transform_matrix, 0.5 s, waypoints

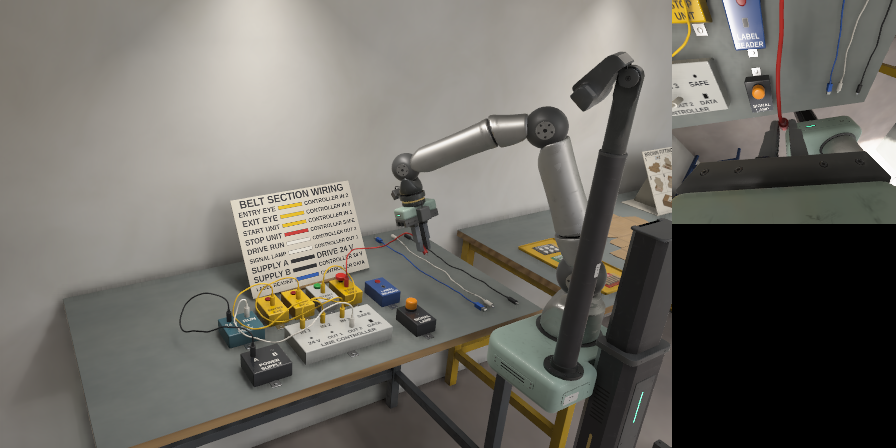R 359 249 220, -29 -15 -95, 3 -99 15, 13. Base. Camera -738 1179 882, 79 -47 -39, -50 -87 3
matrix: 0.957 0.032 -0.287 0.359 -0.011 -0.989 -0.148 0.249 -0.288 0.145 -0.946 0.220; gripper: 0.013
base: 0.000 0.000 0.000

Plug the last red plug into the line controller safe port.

matrix: 0.938 -0.134 0.319 0.372 -0.094 -0.986 -0.136 0.352 0.333 0.098 -0.938 0.252; gripper: 0.000
